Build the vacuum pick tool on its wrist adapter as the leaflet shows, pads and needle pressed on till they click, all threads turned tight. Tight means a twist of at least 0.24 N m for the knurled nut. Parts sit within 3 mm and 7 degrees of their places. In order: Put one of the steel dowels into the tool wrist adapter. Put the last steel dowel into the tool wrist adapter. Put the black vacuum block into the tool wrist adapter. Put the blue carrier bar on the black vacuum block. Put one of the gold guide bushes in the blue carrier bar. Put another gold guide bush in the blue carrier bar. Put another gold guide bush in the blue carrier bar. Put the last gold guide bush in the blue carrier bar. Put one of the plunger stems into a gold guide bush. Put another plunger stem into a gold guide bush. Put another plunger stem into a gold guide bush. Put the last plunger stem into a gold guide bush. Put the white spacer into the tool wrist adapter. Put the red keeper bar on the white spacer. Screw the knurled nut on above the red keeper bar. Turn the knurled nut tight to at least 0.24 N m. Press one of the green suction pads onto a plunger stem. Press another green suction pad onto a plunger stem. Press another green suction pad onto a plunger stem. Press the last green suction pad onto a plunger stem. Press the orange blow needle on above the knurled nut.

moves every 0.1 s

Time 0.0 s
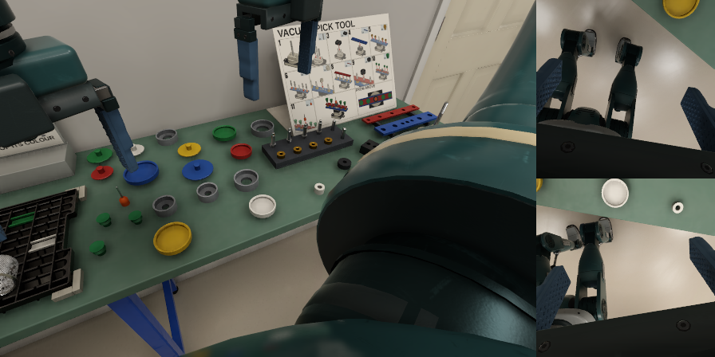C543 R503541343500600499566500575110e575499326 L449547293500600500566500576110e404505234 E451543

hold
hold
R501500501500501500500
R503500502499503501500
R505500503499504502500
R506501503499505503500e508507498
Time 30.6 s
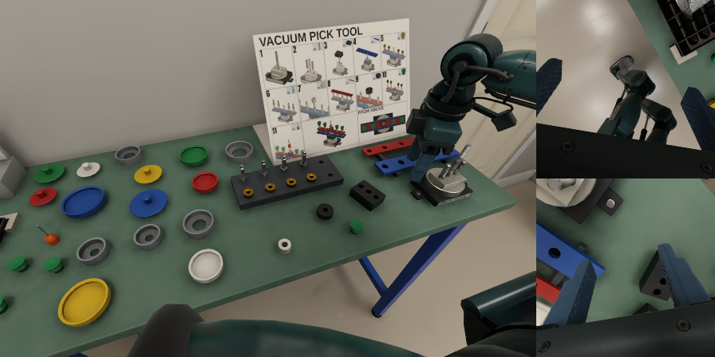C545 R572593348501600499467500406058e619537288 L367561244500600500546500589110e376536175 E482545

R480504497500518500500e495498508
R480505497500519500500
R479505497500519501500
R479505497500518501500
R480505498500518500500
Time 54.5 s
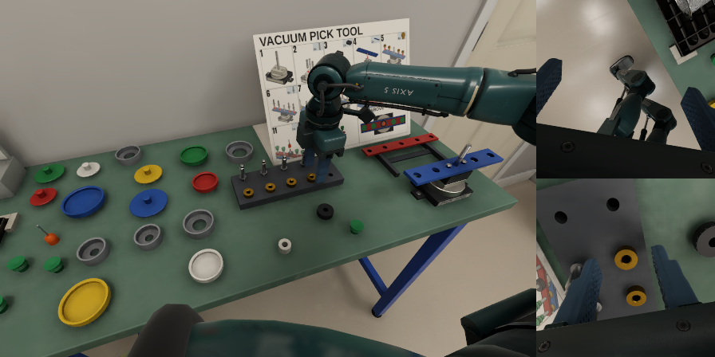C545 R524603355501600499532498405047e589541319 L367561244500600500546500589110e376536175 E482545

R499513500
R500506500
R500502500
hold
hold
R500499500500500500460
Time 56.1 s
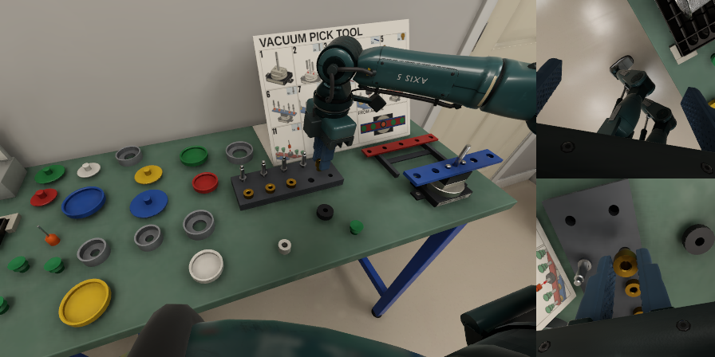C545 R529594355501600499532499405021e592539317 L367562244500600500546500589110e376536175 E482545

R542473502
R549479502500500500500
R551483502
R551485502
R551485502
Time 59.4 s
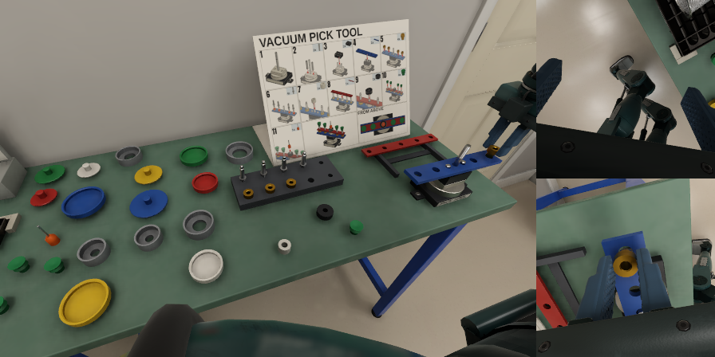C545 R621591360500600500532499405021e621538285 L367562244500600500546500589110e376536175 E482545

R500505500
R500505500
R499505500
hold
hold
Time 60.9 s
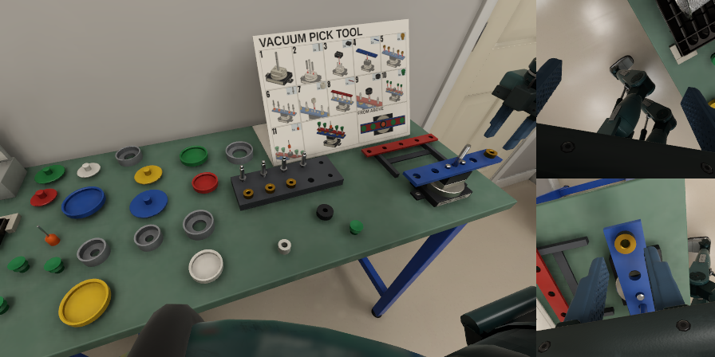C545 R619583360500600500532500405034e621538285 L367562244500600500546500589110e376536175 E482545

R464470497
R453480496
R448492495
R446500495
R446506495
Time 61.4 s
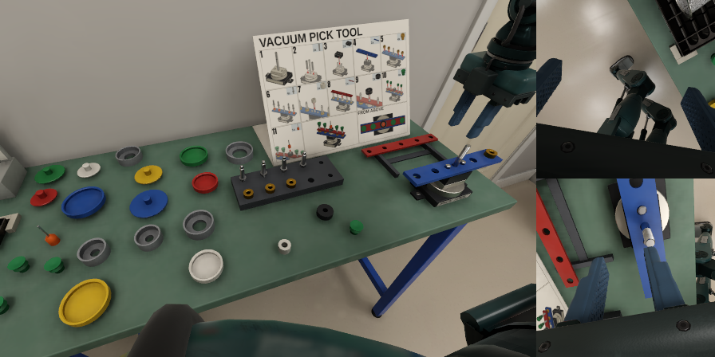C545 R592576357501600500532500405034e619537288 L367562244500600500546500589110e376536175 E482545

R445510496
R446512496
R447512496e487499519 Le501500500
R447512495e485498521
R446512495
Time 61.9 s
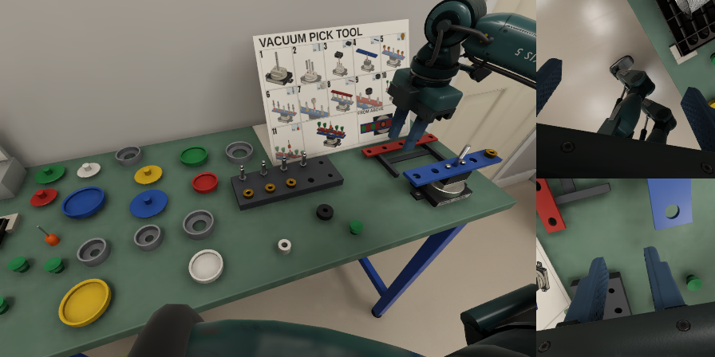C545 R562583355501600500532500405034e613537298 L367562244500600500546500589110e376536175 E482545

R446513495
R447512496
R447512496
R446513496
R446513496e467504525
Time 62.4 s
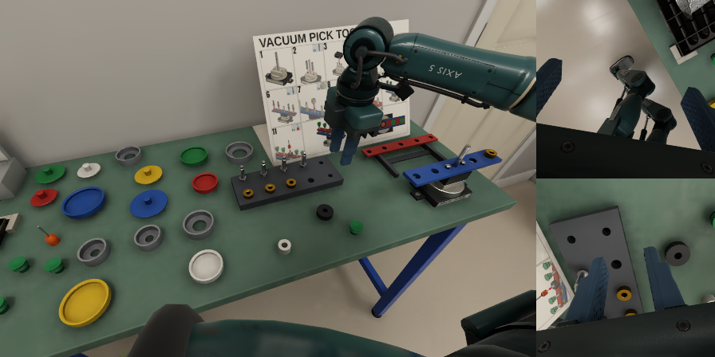C545 R535589353501600500532500405034e599540312 L367562244500600500546500589110e376536175 E482545

R448517495e466503523
R451522496
R461527497
R475531498
R488528499
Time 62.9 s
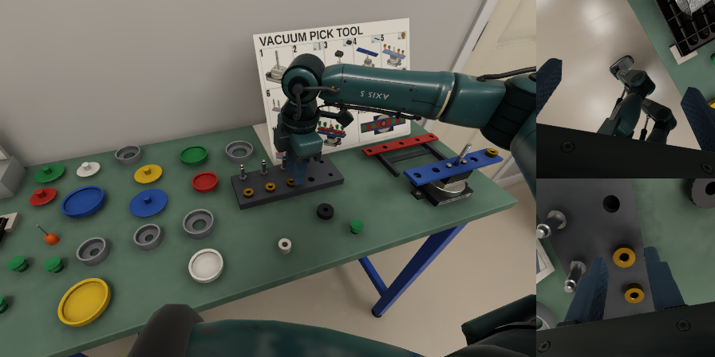C545 R513601351501600500532500405034e582544322 L367561244500600500546500589110e376536175 E482545

R496519500
R500510500
hold
R500501500
R500500500499500500500
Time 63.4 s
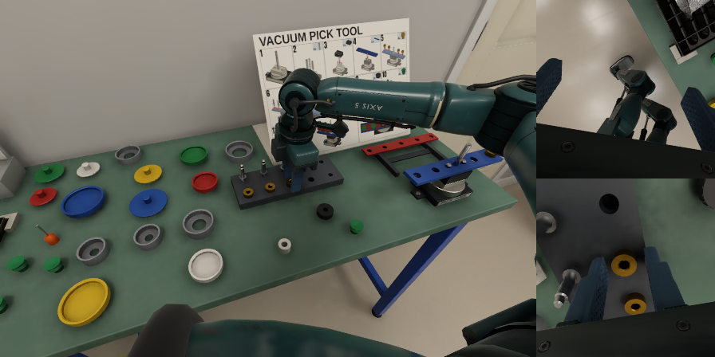C545 R511607350500600500532500405034e581546322 L367561244500600500546500589110e376536176 E482545

hold
hold
R500500501500500500466
hold
R500501501
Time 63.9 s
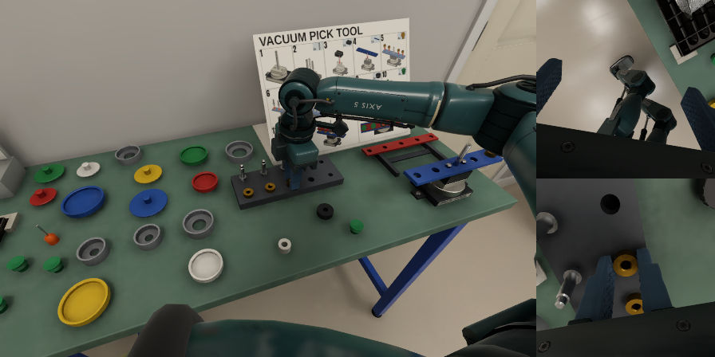C545 R511607351500600499532499405022e581547322 L367561244500600500546500589110e376536176 E482545

R500500501
R500497500
R500494500
R500488500
R501482500
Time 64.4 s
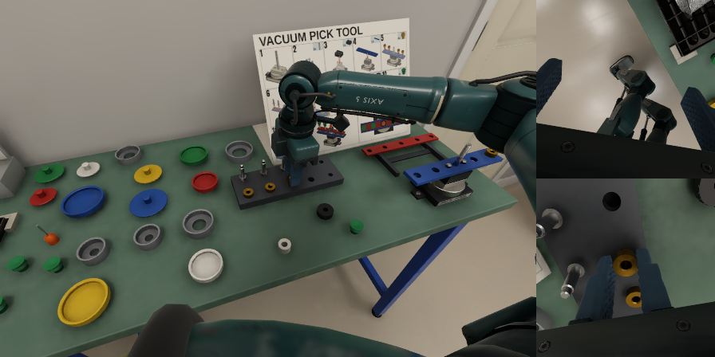C545 R511603351500600499532499405021e581545322 L367561244500600500546500589110e376536175 E482545

R506474500
R514468501
R528466501
R541469502500500500500
R548476502
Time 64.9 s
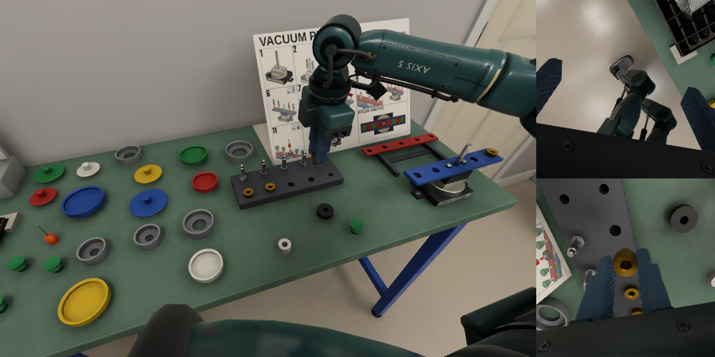C545 R523588352500600500532500405021e591539318 L367561244500600500546500589110e376536175 E482545

R550481502
R552484503
R553485503
R552487502e527495474
R552487503e524494474
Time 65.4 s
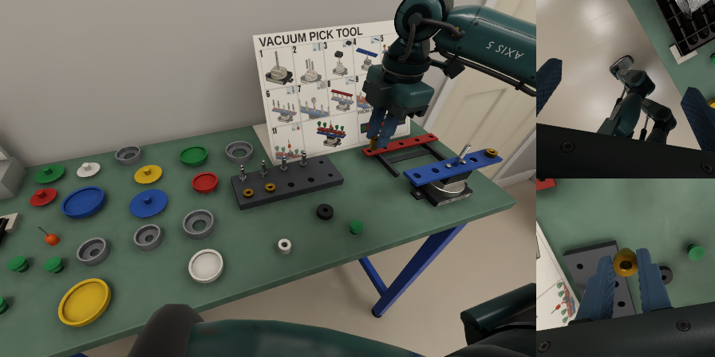C545 R554579353500600499532499405021e608537304 L367562244500600500546500589110e376536175 E482545

R553486503
R553486503500500499500
R553488503
R553490502
R554494502
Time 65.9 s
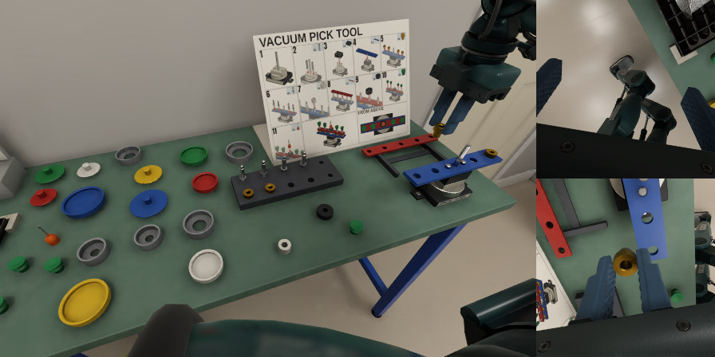C545 R584572355500600499533499405021e617536291 L367562244500600500546500589110e376536175 E482545

R554498503
R552507503
R548517503
R536527503
R523533502
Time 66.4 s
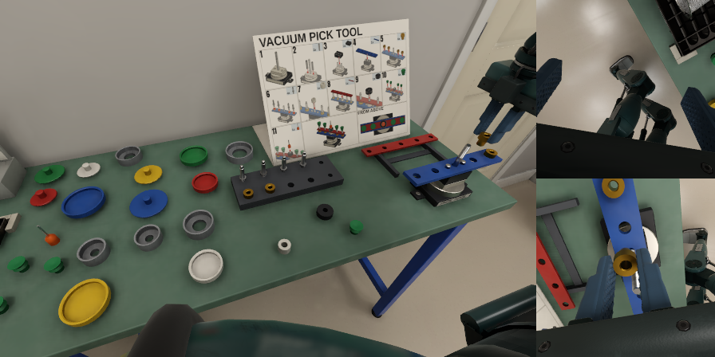C545 R607579356500600499532499405021e621537284 L367562244500600500546500589110e376536175 E482545

R511527501
R504517500
R500508500501500500500
hold
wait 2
R500501500
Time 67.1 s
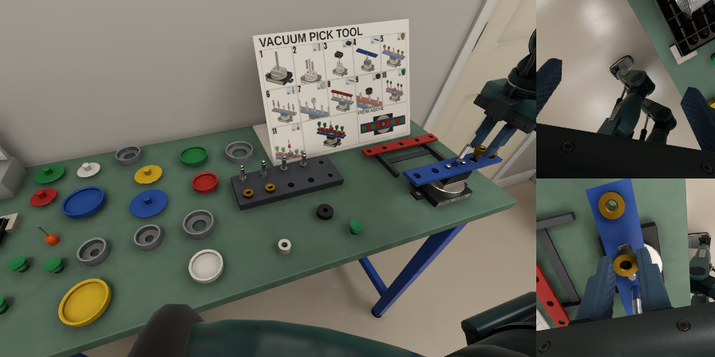C545 R610588356500600499533499405021e622538282 L367562244500600500546500589110e376536175 E482545

R499503500500499500500
R499505500
R500505501
R500505500
R500505500
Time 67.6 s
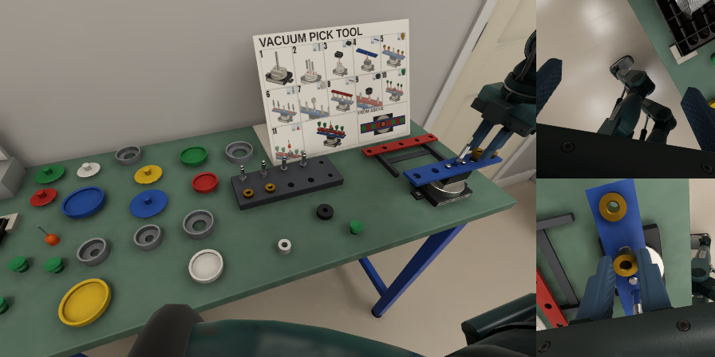C545 R610590356500600500533499406021e622538282 L367562244500600500546500589110e376536175 E482545

R500505500
R500504500
R500504499500501501500
R500504499
R500504500500501500500
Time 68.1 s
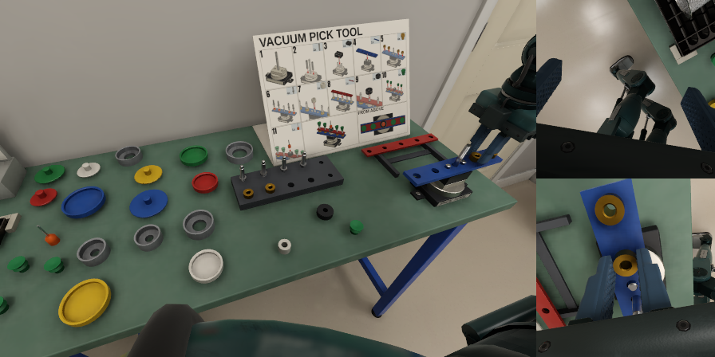C545 R610592356500600499533500405021e622538282 L367562244500600500546500589110e376536175 E482545

hold
hold
R500500500
hold
R500500500500500500513
hold
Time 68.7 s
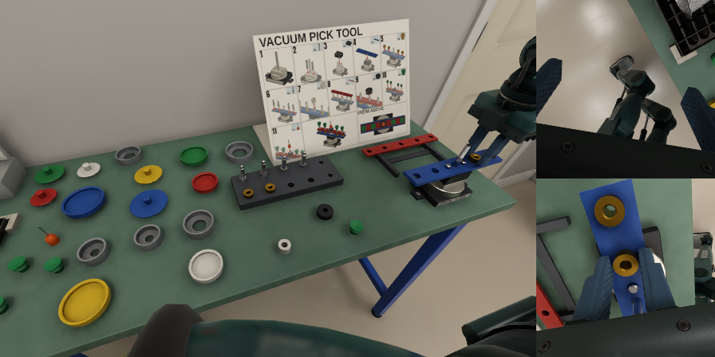C545 R610593356500600499532499405030e622539282 L367562244500600500546500589110e376536175 E482545

hold
hold
hold
R500495500
R499487500
R495475499
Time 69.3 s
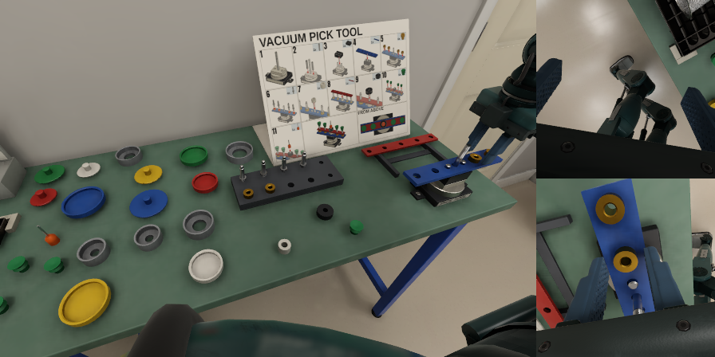C545 R610590356500600499532499405034e622538282 L367562244500600500546500589110e376536175 E482545

R488466499
R473469498
R458477496
R450488496
R447498496e491498515
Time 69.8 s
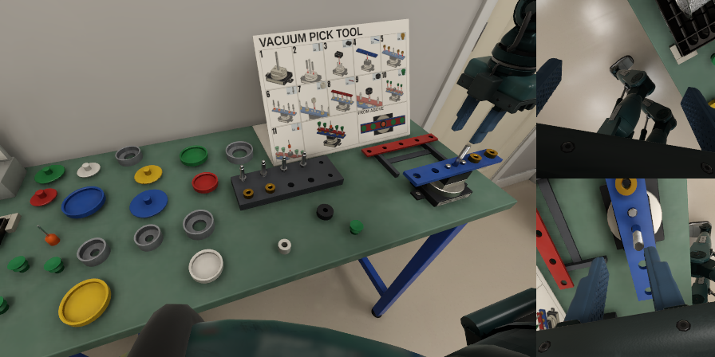C545 R593577355500600500532500405034e620537286 L367562244500600500546500589110e376536175 E482545

R446506495499500500500e491497517 Le502498499
R446510496
R447512496
R447513495
R447513496
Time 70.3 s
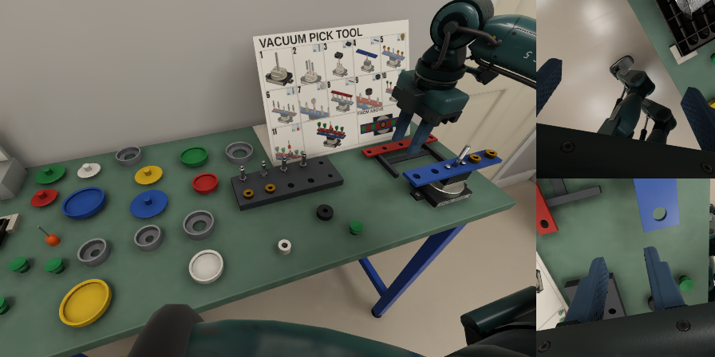C545 R566582352501600499532499405034e613538297 L367562244500600500546500589110e376536175 E482545

R447513496e479501526
R448513496e476500526 Le499503502
R448512496
R447513496
R447513496
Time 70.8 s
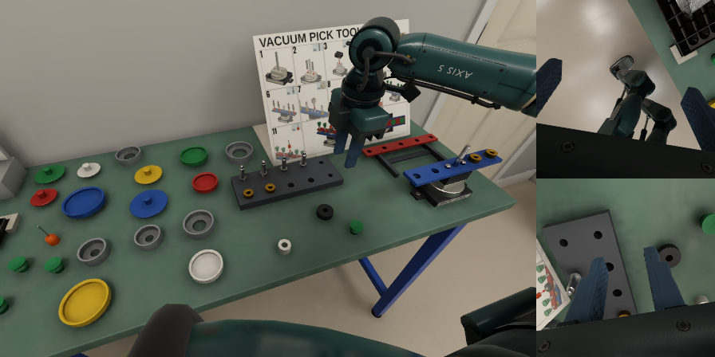C545 R534589350501600499532499405034e599539312 L367562244500600500546500589110e376536175 E482545

R447513496
R448513496
R449516496
R451520496
R463524497500500500500
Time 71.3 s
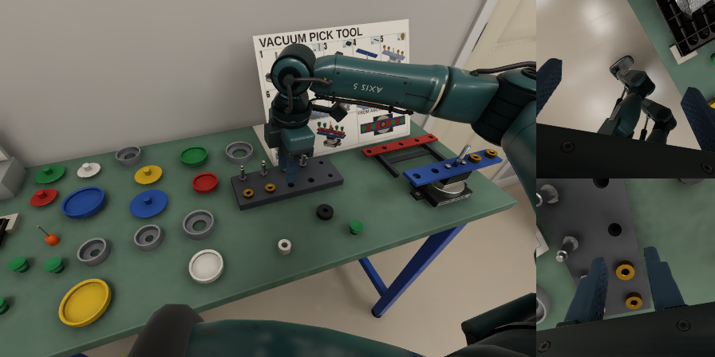C545 R506598348501600499532499405034e577544324 L367562244500600500546500589110e376536175 E482545

R478527498e479508506
R490522500e491506502
R497514500
R500508500
hold
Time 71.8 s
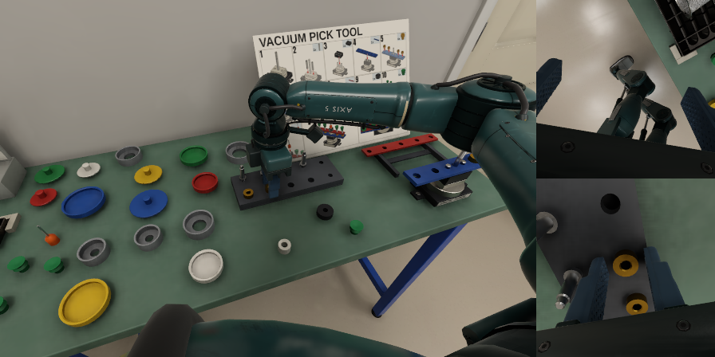C545 R499608347501600499532499405034e571547325 L367562244500600500546500589110e376536175 E482545

hold
hold
R500499500500500500466
R500498499
hold
R500499500
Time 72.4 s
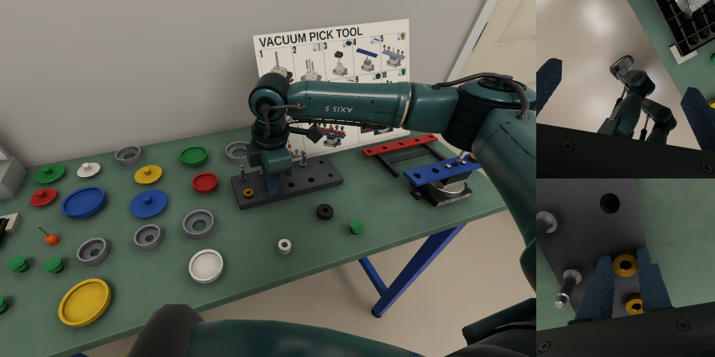C545 R499607347501600499532499405021e571547325 L367562244500600500546500589110e376536175 E482545

R500497501
R500493500
R500488500
R503484500
R513480499
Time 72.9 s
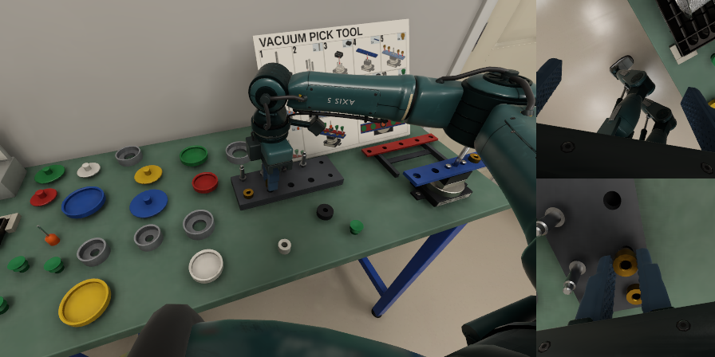C545 R500603347501600499532499405021e572545325 L367562244500600500546500589110e376536175 E482545

R525478500
R538482500
R548487500
R552489500
R552490500500500500500
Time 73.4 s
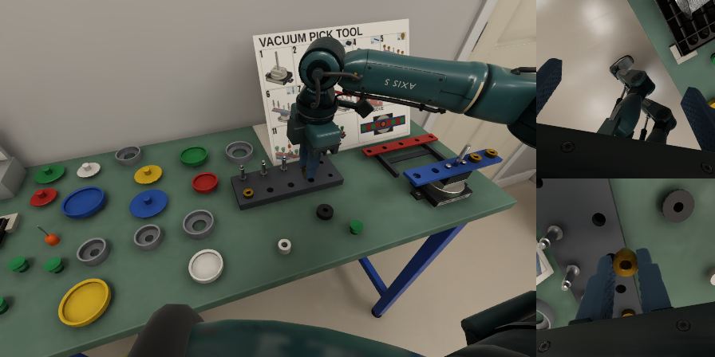C545 R521593347501600499532499405021e590541318 L367562244500600500546500589110e376536175 E482545

R552491501
R553491501
R553490500
R552490500
R552491500
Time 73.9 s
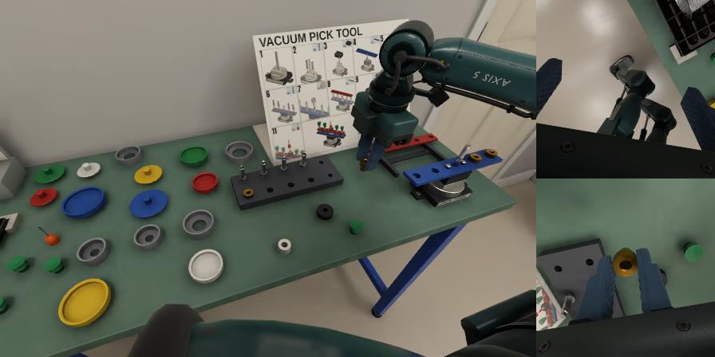C545 R550588347500600499532499405021e610539302 L367562244500600500546500589110e376536175 E482545

R553491501
R552491501
R551492500
R547497500
R540503500
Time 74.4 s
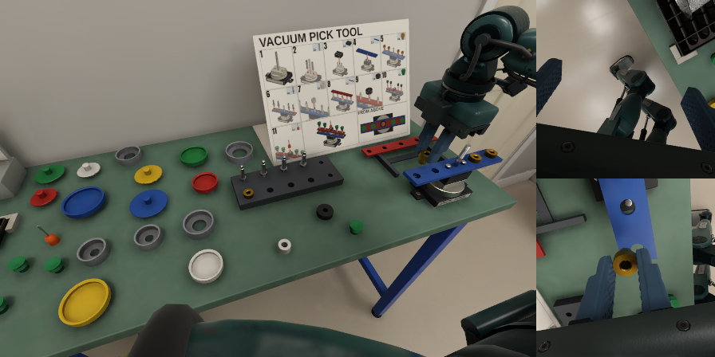C545 R576584347500600499532499405021e620538286 L367562244500600500546500589110e376536175 E482545

R526507500
R512509500
R503506501
hold
R500501500
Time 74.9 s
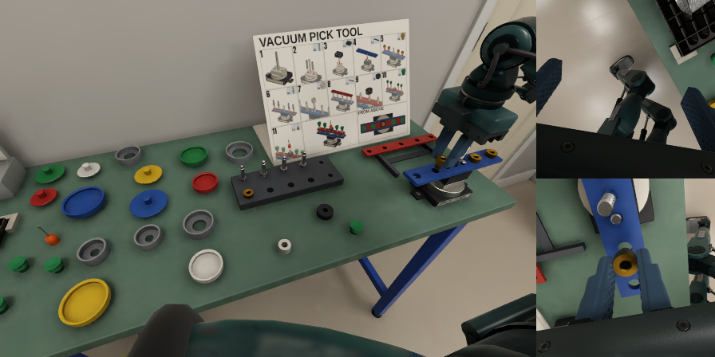C545 R585587348500600499532499405021e622538282 L367562244500600500546500589110e376536175 E482545

hold
hold
R500501500500499500500
R500503500
R500505500
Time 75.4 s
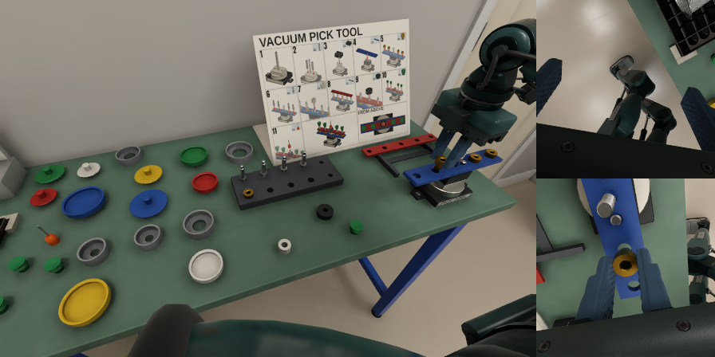C545 R585588348500600499533499406021e622538282 L367562244500600500546500589110e376536175 E482545

R499505501
R499504501
R500504500
R500504500
R500504500
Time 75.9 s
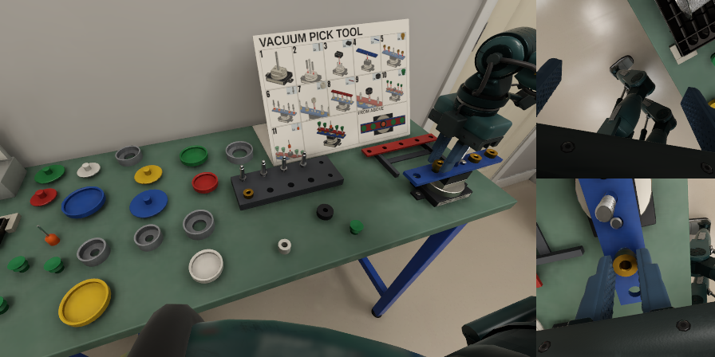C545 R585591348500600499533499406021e622538282 L367562244500600500546500589110e376536175 E482545

R500505500
R500505500
R500504500
R500504500
hold
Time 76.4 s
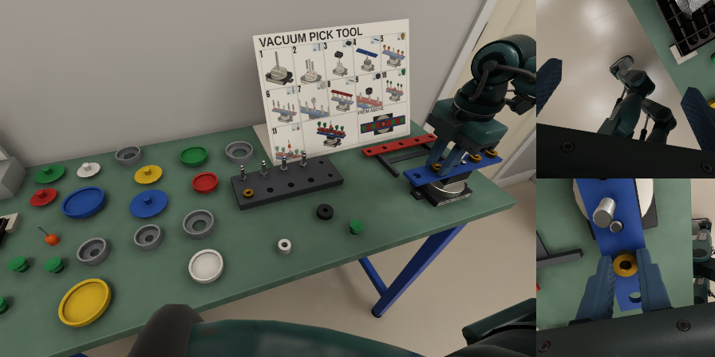C545 R585593348500600499533499406021e622539282 L367562244500600500546500589110e376536175 E482545

hold
R500500500500500500513
hold
hold
hold
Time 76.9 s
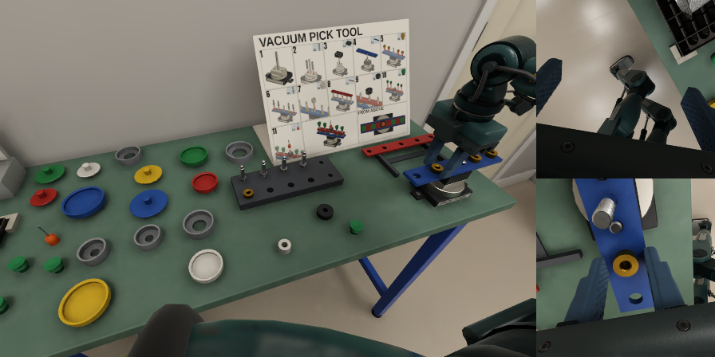C545 R585593348500600499533499406034e622539282 L367562244500600500546500589110e376536175 E482545

R500499500
R500494500
R497489500
R483488499
R467491498
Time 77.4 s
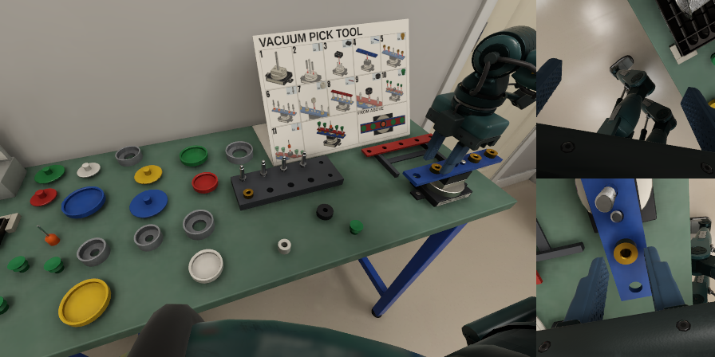C545 R584590348500600499533499405034e621539284 L367562244500600500546500589110e376536176 E482545

R455499498500500500500e490500521
R448505498e485499526 Le502497499
R446507498e483501529
R446507497e480502530
R446507497
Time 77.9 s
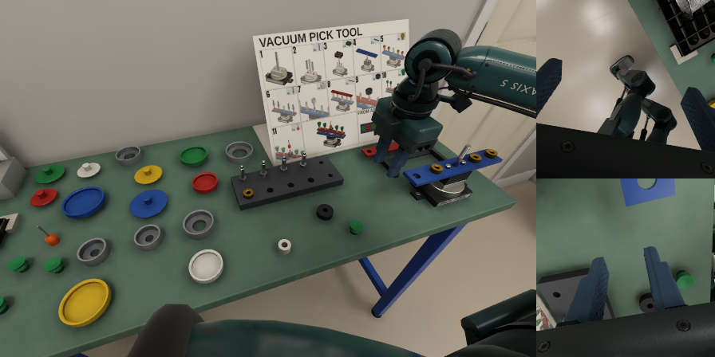C545 R555591346501600499533499406034e613539298 L367562244500600500546500589110e376536175 E482545

R446507498
R446507498
R445507497
R445507497
R446507498
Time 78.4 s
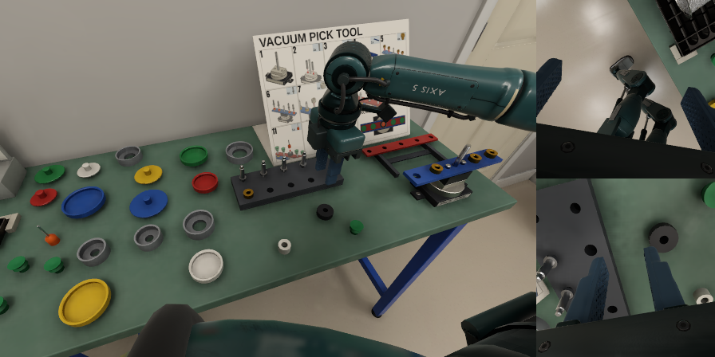C545 R525595345501600499533499406034e594542316 L367562244500600500546500589110e376536175 E482545

R446508498
R446508497e456503520
R447508497e455500517
R449509498e455504513
R459515498e463509508
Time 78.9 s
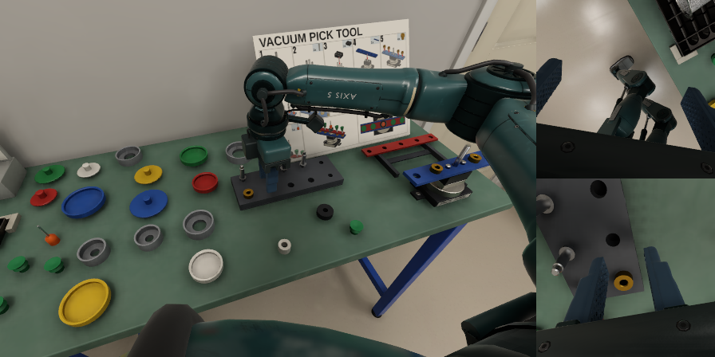C545 R495600343501600500533499406034e569544326 L367562244500600500546500589110e376536175 E482545

R472519499500501501500
R486518500
R496512500
R500507500
hold
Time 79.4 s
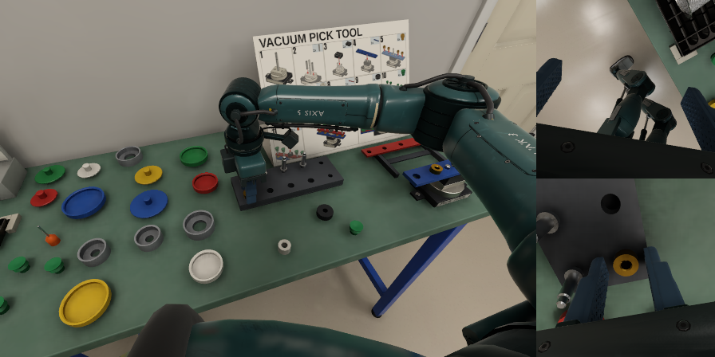C545 R488608343500600499532499405034e561548327 L367562244500600500546500589110e376536175 E482545

hold
hold
R500499500500500500466
hold
hold
hold
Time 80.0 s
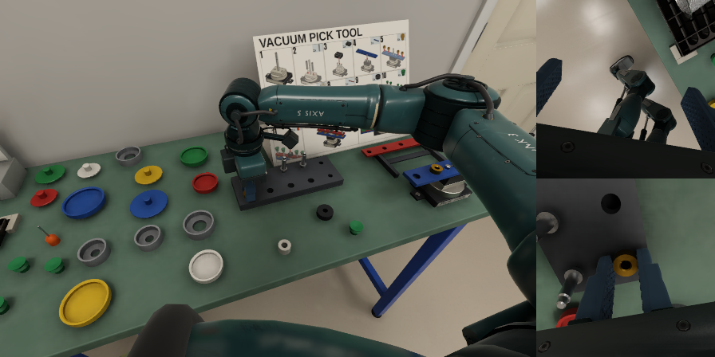C545 R488608343500600500532499405022e561548327 L367562244500600500546500589110e376536175 E482545

hold
hold
R500498500
R500495500
R500491500
R500486500
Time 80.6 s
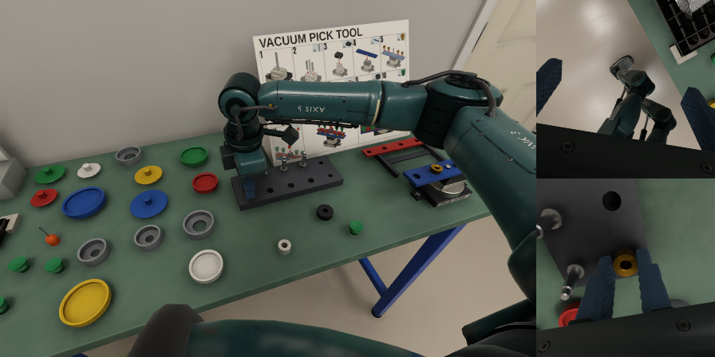C545 R488605343500600500532500405021e561547327 L367562244500600500546500589110e376536175 E482545

R507482500
R519479500
R533480500
R544486500
R550490500
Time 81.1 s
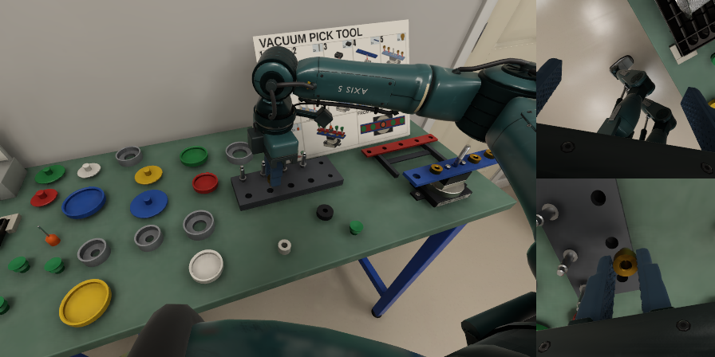C545 R504596343500600500532500405021e574543325 L367562244500600500546500589110e376536175 E482545

R552492501500499499500
R553492501
R552492500
R552492500
R552493501
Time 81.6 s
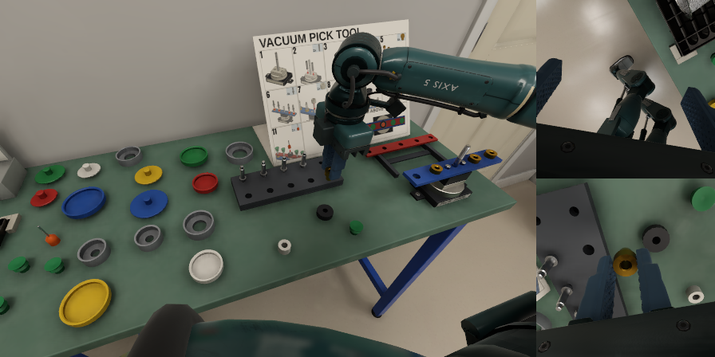C545 R532591343500600500533500406021e598541313 L367562244500600500546500589110e376536175 E482545

R552493501
R552493500
R552492500
R552492501
R549493501
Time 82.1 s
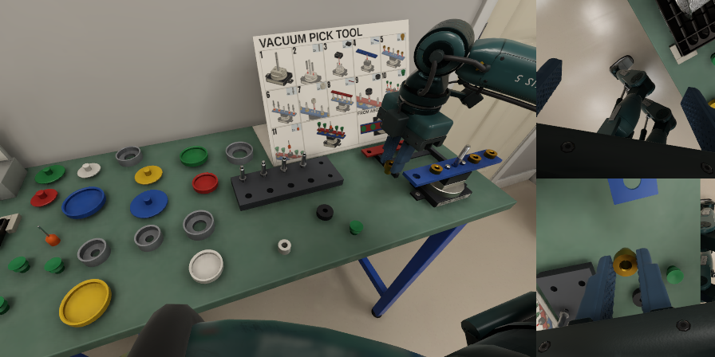C545 R561587344500600499533499405021e615539295 L367562244500600500546500589110e376536175 E482545

R544495500
R534499500
R521504501
R510505501
hold
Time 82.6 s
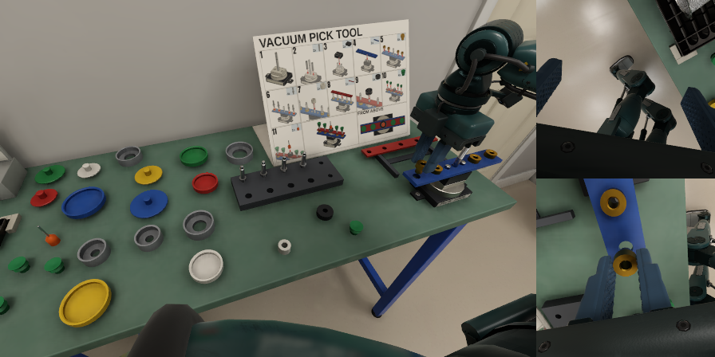C545 R574588344500600499533499406021e621538285 L367562244500600500546500589110e376536175 E482545

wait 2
R500501500
R501503500500499500500
R501505500
R500505500
R500505500
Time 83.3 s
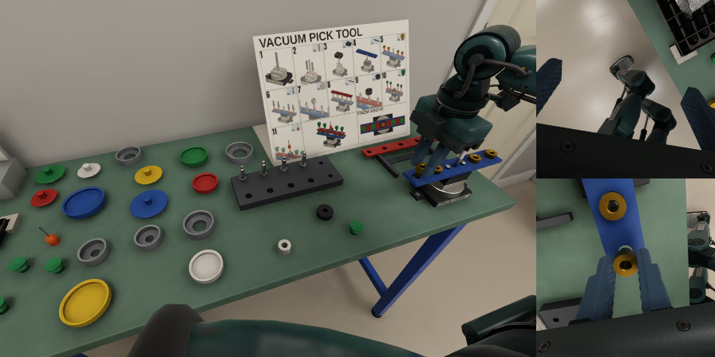C545 R574589344501600499534499406021e621539285 L367562244500600500546500589110e376536175 E482545

R500505500
R500504500
R500504500
R500505500
R500505500500501500500
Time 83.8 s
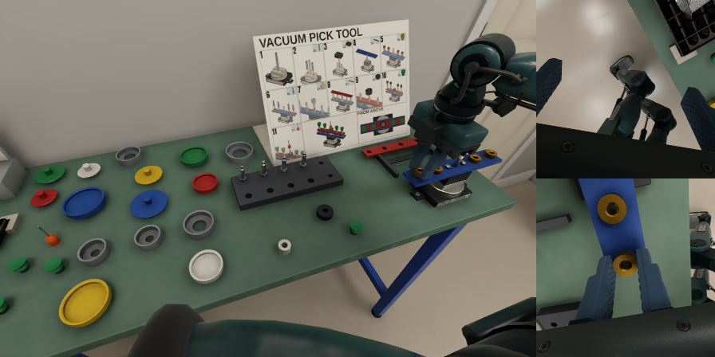C545 R574592344501600499533499406021e621539285 L367562244500600500546500589110e376536175 E482545

R500504501
R500504501
R500503500
hold
R500501500
